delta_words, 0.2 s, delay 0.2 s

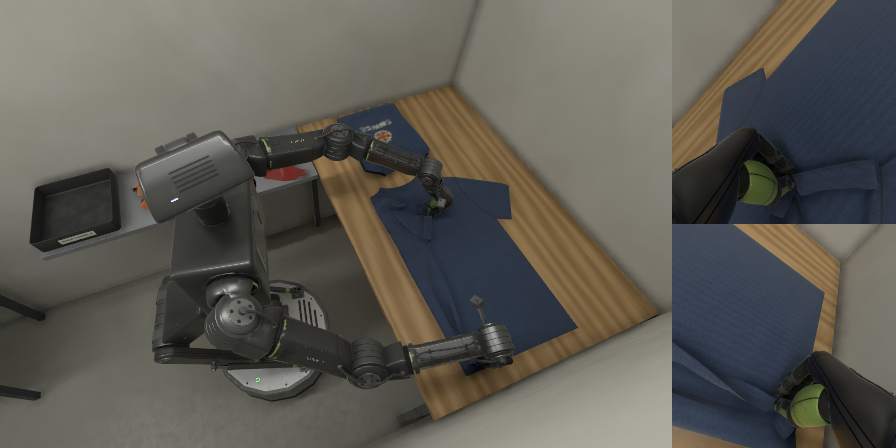R 393 1016 219, -28 96 -5, 94 28 18, 0, tips 15 42 124, 21 53 126, 4 51 125, -13 47 121, -28 49 110. L 333 1014 687, -24 97 -3, -96 -25 -15, 0, tips 15 -40 124, 22 -51 126, 2 -48 125, -13 -47 122, -27 -49 110. Base. Camera 1042, -1 84 53, 100 1 0

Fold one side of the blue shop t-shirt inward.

R right 5 down 1 away 2 tipright 3 open 24t500482500i500516499m500518500r500521501l500519500 L right 4 down 1 away 2 tipaway 1 tipright 2 open 21t500516500i499483500m502484500r500480501l498480500 B500500500
